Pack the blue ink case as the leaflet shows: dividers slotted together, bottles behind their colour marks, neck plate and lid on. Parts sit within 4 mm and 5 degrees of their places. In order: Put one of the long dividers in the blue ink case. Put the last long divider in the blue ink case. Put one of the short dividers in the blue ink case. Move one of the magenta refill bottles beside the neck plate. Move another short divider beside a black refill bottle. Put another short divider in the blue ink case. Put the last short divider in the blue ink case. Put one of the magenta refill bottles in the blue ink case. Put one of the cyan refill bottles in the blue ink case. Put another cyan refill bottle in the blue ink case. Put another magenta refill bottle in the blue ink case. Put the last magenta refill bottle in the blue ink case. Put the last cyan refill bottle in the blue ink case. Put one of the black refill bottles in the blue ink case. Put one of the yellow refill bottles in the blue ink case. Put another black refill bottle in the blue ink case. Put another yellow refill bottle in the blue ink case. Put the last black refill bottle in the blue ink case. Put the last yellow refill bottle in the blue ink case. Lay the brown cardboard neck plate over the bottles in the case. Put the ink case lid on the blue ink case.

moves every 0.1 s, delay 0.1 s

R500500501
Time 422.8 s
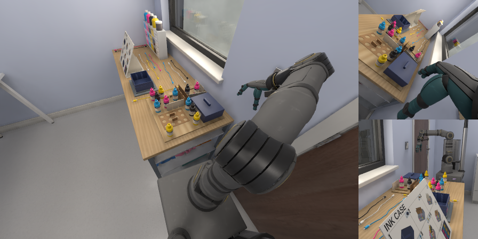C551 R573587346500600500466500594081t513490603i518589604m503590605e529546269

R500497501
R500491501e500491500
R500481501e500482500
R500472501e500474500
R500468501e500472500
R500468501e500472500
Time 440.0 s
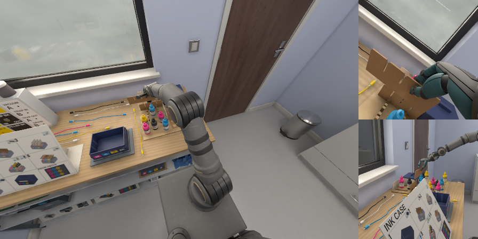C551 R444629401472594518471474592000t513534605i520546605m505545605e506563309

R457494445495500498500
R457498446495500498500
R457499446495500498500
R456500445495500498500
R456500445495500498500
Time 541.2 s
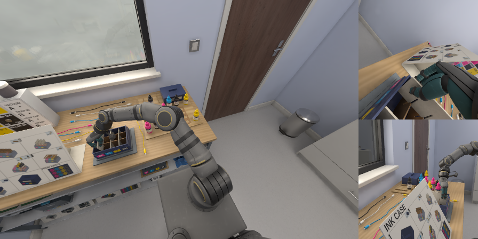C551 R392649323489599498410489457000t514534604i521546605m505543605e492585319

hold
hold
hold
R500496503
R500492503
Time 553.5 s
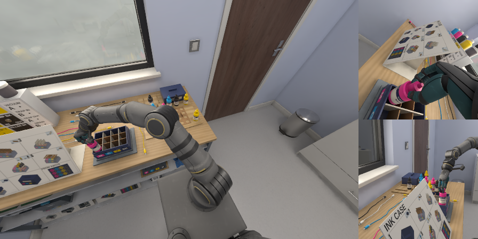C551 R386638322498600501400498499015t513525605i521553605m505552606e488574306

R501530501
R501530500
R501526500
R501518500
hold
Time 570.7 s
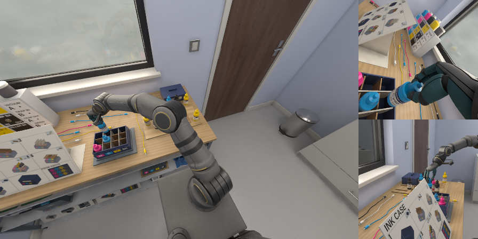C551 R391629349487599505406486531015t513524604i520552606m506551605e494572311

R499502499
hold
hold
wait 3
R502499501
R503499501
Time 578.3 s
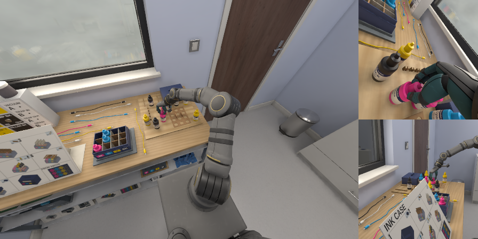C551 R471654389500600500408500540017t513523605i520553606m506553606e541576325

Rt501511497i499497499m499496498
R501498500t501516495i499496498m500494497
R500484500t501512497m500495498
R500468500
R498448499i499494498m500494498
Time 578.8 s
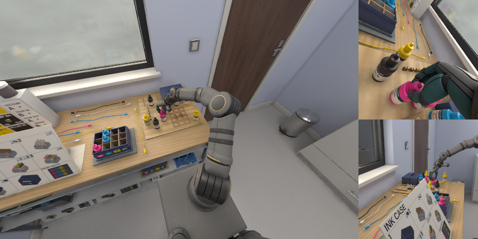C551 R471652388500600499408500540015t513525604i520553605m505552605e541576324

R496436498t501511497
R491430495t501513496
R485430491
R475435484
R466443478
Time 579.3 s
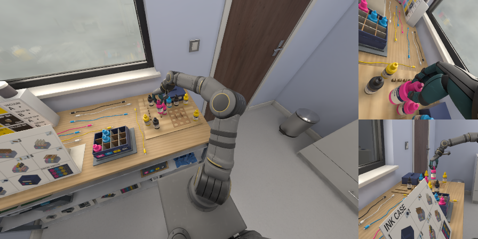C551 R467626387500600500408500540015t513525604i520553605m505552605e539566317

R456455472500499500500
R448468467
R443481464
R440491462e474495494
R439496462
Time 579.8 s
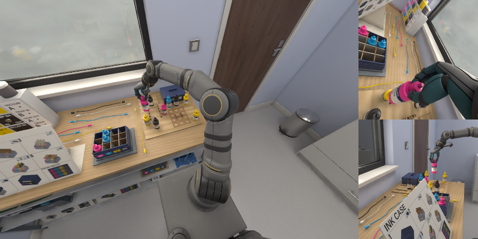C551 R448611374500600500408500539015t513525604i520553605m505552605e529560311

R439498462
R439499462
R439499461
R439499461500499501500
R439499461
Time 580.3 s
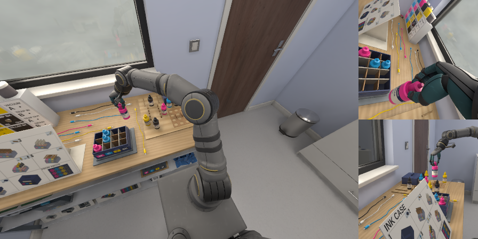C551 R422610358500600500408501539015t513525604i520553605m505552605e516560310

R439500462
R439502462
R440508462
R443517463
R450530468
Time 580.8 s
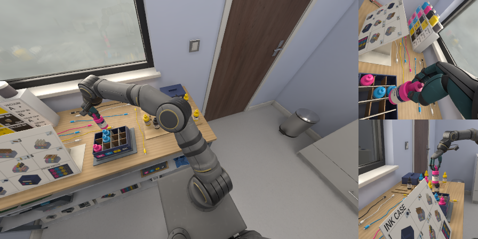C551 R397612341500600499408500539015t513525604i520553605m505552605e498566307

R459542474
R472548483
R484545490
R494531496
hold
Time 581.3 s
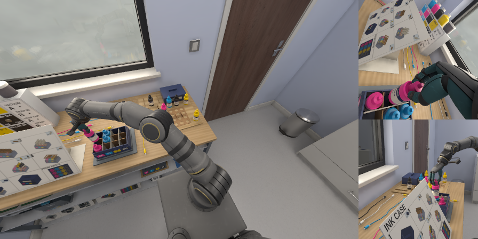C551 R383629332500600500408500539015t513525604i520553605m505552605e484577304

R501504500
hold
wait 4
R502498501
hold
hold
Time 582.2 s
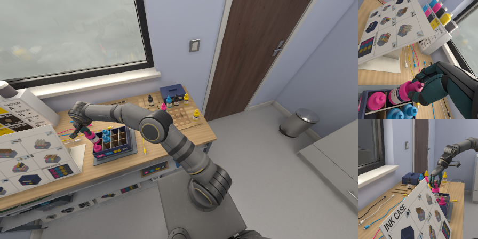C551 R382631332500600500408500539015t513525604i520553605m505552605e484577304

hold
hold
R501505501501500501500
R501511501502500501500
R501513502
R501510501
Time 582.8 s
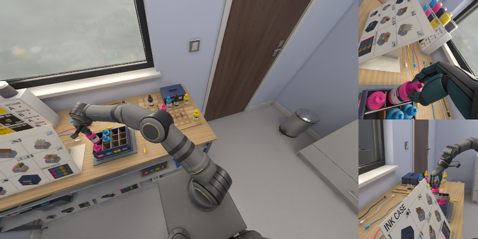C551 R383633332499600501408499539015t513525604i520553605m505552605e484577304

R501509501
R501510500t501512497m500493497
R501516500
R501522500e498508505
R501528501
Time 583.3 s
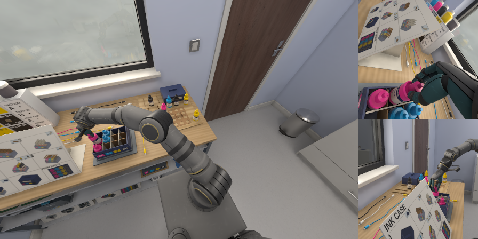C551 R383638333499600502408498539015t513525604i520553605m506552605e483578305

R501531501
R501530501
R501527500
R501518500
hold
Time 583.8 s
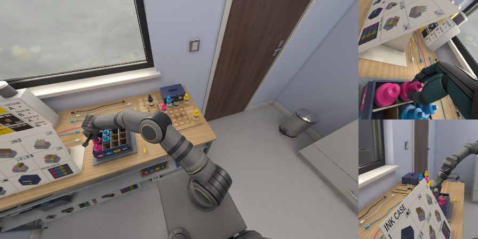C551 R383650333499600501408498539015t513525604i520553605m506552605e482582306

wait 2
R501500500t500509498i499495499m499495498
Rt500503499i500498499m500498499
Rt500499500i500501500m500501500
R501496501t500499500i500502500
R502481501t500498500i500502500m500502500
R504464503501500501500t500498500i500503500m500503500
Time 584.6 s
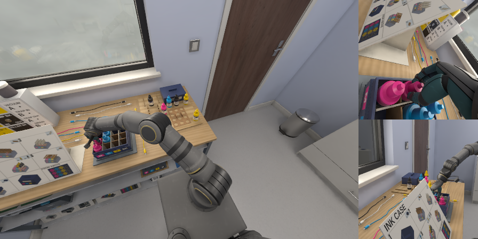C551 R383652333499600502408498539018t513523604i520554605m506553605e482582306

R513449510t500495500i500505500m500507500
R524446519501501502500t500492500i500509500m500510500
R537455531
R546467538500501502500
R553481543
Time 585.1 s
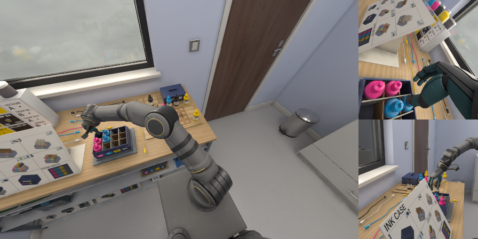C551 R387637337497600503408496539032t513517605i520561605m506561605e490573307

R555489545500501501500
R557496546500501501500
R557498547501501501500
R557499547501501502500e542497517
R557500547
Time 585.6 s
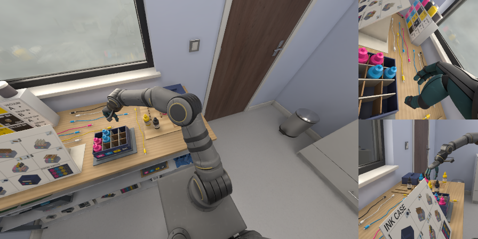C551 R411630356495600503409494540038t513514604i520564605m506564605e507566313

R557500547500502502500
R557500547
R556499546500502502500
R556499546
R556500546501501502500
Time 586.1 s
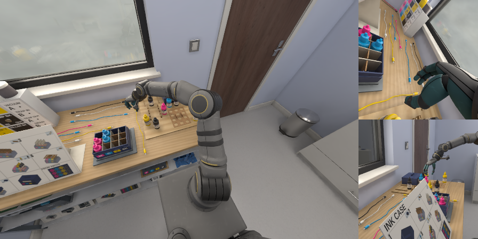C551 R434630376492600504410491542038t513514604i520564605m506564605e523568320

R557500547
R557502547501501502500
R556505546
R553514544501502502500
R549524540
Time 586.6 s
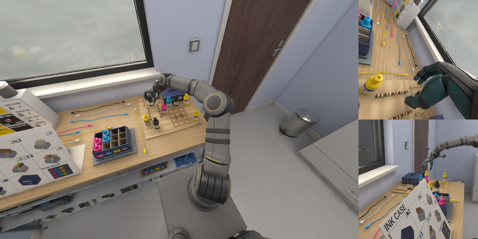C551 R457630395489599505410488543038t513514604i520564605m506564605e536575325

R537534529
R523537518500501501500e512527511
R510528508
hold
R501504501
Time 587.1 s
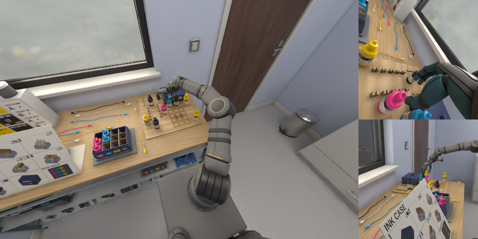C551 R471643407488599506411486544038t513514604i520564605m506564605e542586330

hold
hold
R500499500
hold
hold
R499499500
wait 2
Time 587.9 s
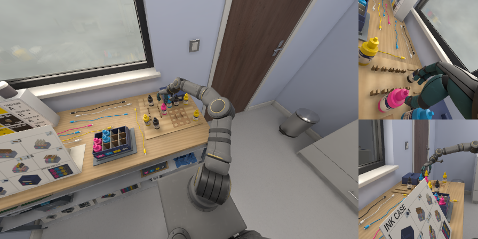C551 R471644407488599506412486545038t513514604i520564605m506564605e542587330

R500500499
hold
hold
hold
R501511500t500506500i500496500m500495500
R501522500
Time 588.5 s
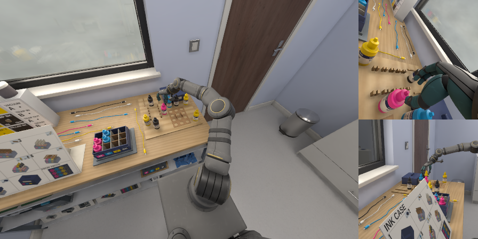C551 R471644407488599506412486545038t513514604i520564605m506564605e542587330

R502530499501501500500i500496500m500495500
R502529499t500505500i500496500m500495500
R501520499i500496500m500495500
Rt500504500i500496500m500495500
Rt499504500i500496500m500495500
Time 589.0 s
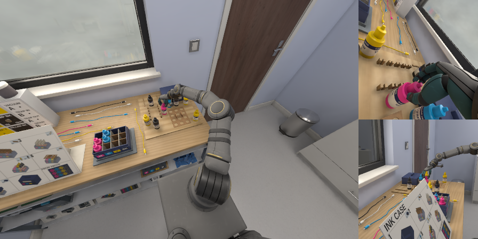C551 R471654407488599507412486545022t513522605i520558605m506556605e543590331

Rt500504500i500496500m500495500
Rt500499500i500496500m499500500
Ri500496501
Rt500506499i499499500m500497499
R501498500t501512497i499497499m500494498
R501485500t501516495i499495497m500492497
R500468500t501513497i499495498m500494498
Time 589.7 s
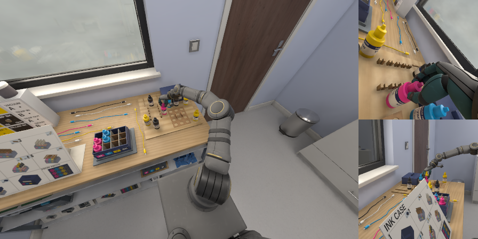C551 R471654407488599507412486545017t513524605i520554606m505553605e543590332

R497448498t501512497i499495498m500494498
R493437495
R485433489t501513496i499494498m500493497
R476436483499499500500m500492497
R464446475
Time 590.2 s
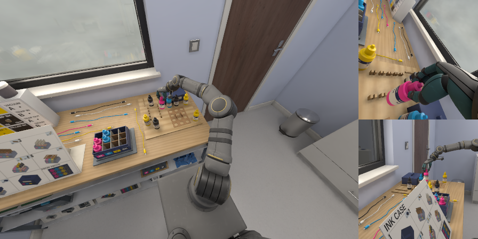C551 R469635406488599507412486545015t513525605i520554605m505553605e542581328

R454458469
R447473464
R442484461e476483489
R440493459500499500500e474486490
R440497459e471489490
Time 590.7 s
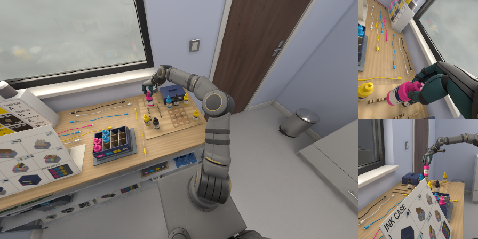C551 R451618393488599506412486545015t513525605i520554605m506552605e533570322

R440499459
R440500458
R440499459500499501500
R440499459
R440499459
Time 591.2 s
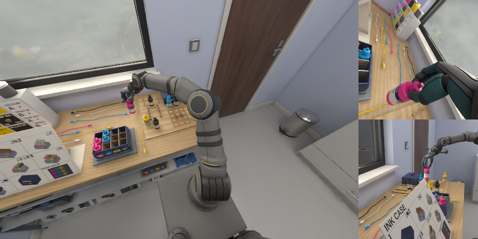C551 R428618377488599506411487544015t513525605i520554605m506552605e519566318

R440499459
R440498459
R440499459
R441499459
R442501459501499500500
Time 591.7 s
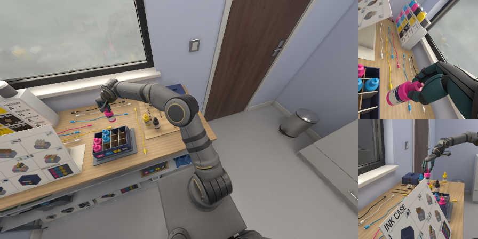C551 R403618360488599506411486543015t513525605i520554605m506552605e501568312

R447511463
R456524469
R472535481
R487538491
R497528498500500501500
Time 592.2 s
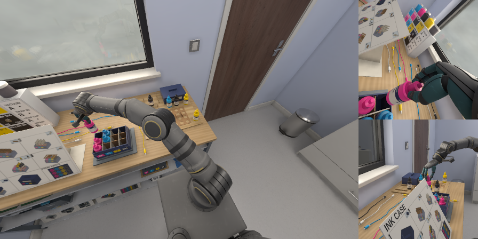C551 R380624344488599506410487543015t513525605i520554605m506552605e484578306

R501515500
hold
hold
hold
hold
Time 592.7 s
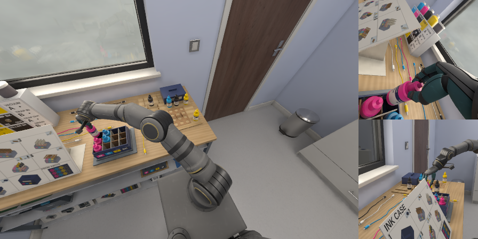C551 R379632343488599506411486543015t513525605i520554605m506552605e483580306

hold
R501499501
R502499501
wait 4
R501503501501500496500
R500507501501500493500
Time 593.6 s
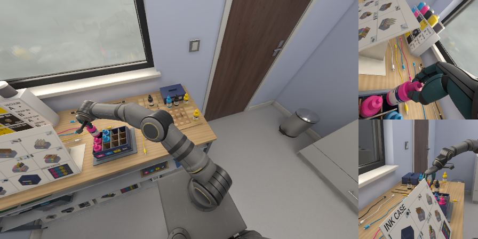C551 R379632343488599506411486543015t513525605i520554605m506552605e484580307

R500509501501500493500
R500508501
R501508501
R501509501
R501516500
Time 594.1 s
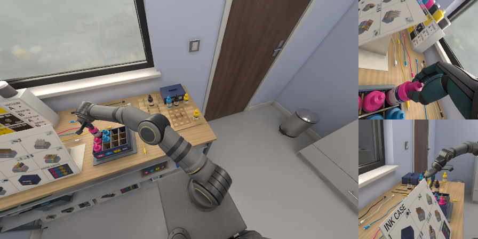C551 R379635343494600508410492542015t513525605i520554605m506552605e481583306

R501522500
R501528500e498509505
R501530500500500500500
R501530500
R501527500
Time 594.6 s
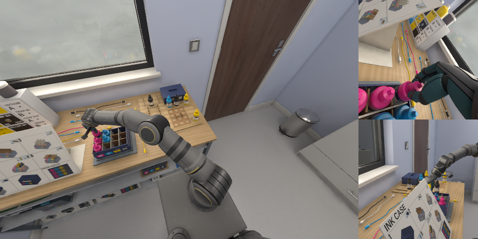C551 R379646343495600508410492542015t513525605i520554605m506552605e480586307

R501518500
Rt501514496i500495499m499492497
hold
hold
R501500501t501510497i499496499m500494497
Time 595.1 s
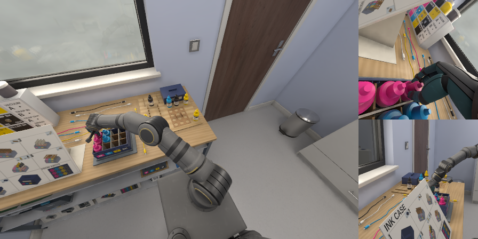C551 R379652343495600508410492542015t513526605i521554605m505552605e479588308

Rt500503499i499499499m500498499
Rt500499500i500501500m500501500
R501496500t500499500i500502500
R502481501t500498500i500502500m500502500
R504464503501501499500t500498500i500503500m500503500
R515453513501502499500t500494500i500505500m500507500
R529454523502504498500t500491500i500509500m500510500
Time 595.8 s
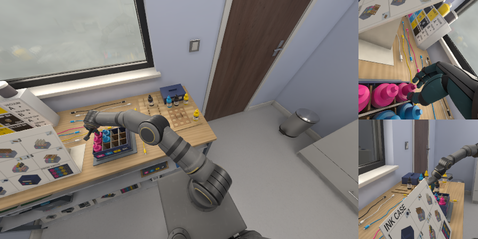C551 R380645344495600508410492543021t513522605i521557605m505555605e480587307

R542466534502504498500i499506500
R550478540502505497500i499504500
R554490543502505497500
R556495544502505497500
R556498545502504497500
